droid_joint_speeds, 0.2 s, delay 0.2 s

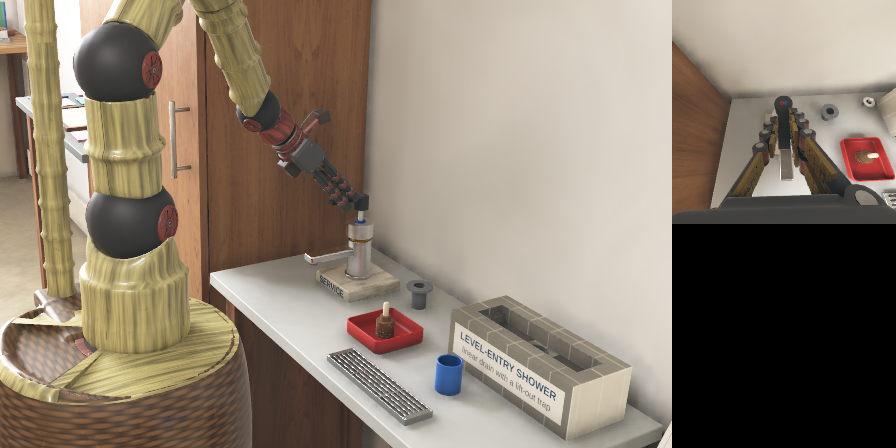R joints -38 -4 43 104 -91 26 -59, 571 270 208, 70 -1 -72, -1 -100 0, 17. Torso joints 231. Base. Camera -379 -1190 810, 50 79 -36, 85 -53 3

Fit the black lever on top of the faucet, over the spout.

[0.00, 0.01, 0.08, -0.04, -0.08, 0.00, 0.09, 0.93, 0.000, 0.000, 0.000, 0.00]
